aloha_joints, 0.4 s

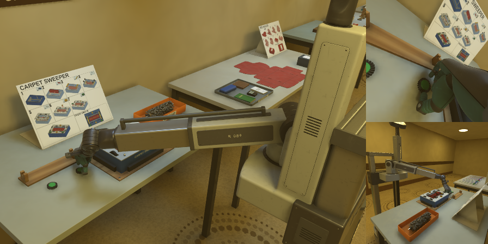R joints -35 78 242 -35 -59 68, 742 380 5, 0 1 -100, 94 -34 0, 23, tips 16 18 106, 16 77 105, 6 36 87, -9 31 78, -18 32 70. Torso joints 709. Base. Camera -285 1101 912, 52 -71 -48, -78 -62 8
[-0.603, 1.365, 0.242, -0.603, -1.035, 1.184, 0.25, 0.016, 0.018, 0.106, 0.016, 0.077, 0.105, 0.006, 0.036, 0.087, -0.009, 0.031, 0.078, -0.018, 0.032, 0.070, 0.709, 0.000, 0.000, 0.000]

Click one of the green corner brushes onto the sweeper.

[-0.603, 1.347, 0.245, -0.612, -1.017, 1.203, 0.25, 0.016, 0.018, 0.106, 0.016, 0.077, 0.106, 0.006, 0.037, 0.087, -0.009, 0.031, 0.077, -0.018, 0.033, 0.071, 0.710, 0.000, 0.000, 0.000]
